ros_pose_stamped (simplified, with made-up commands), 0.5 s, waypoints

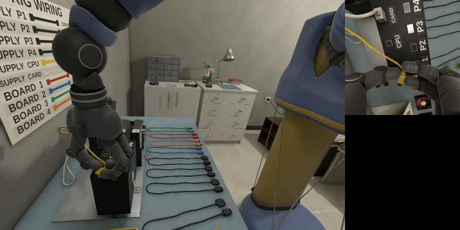R 329 -1026 946, -5 1 -100, 23 97 0, 2, tips 0 -15 158, 15 7 159, -15 13 159. Base. Camera 622 -898 1231, -91 9 -41, 6 100 7
pose: {position: {x: 0.3290, y: -1.0260, z: 0.9460}, orientation: {x: -0.117, y: -0.993, z: -0.003, w: 0.025}}
gripper: {position: 0.0021}
thumb: {thumb_x: 0.0000, thumb_y: -0.0146, thumb_z: 0.1577}
index: {index_x: 0.0152, index_y: 0.0071, index_z: 0.1587}
middle: {middle_x: -0.0152, middle_y: 0.0129, middle_z: 0.1595}
base: {forward: 0.0000, left: 0.0000, turn_left: 0.000}

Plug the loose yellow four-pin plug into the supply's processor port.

pose: {position: {x: 0.3292, y: -1.0261, z: 0.9471}, orientation: {x: -0.117, y: -0.993, z: -0.003, w: 0.025}}
gripper: {position: 0.0002}
thumb: {thumb_x: 0.0000, thumb_y: -0.0016, thumb_z: 0.1507}
index: {index_x: 0.0152, index_y: -0.0009, index_z: 0.1547}
middle: {middle_x: -0.0152, middle_y: 0.0009, middle_z: 0.1545}
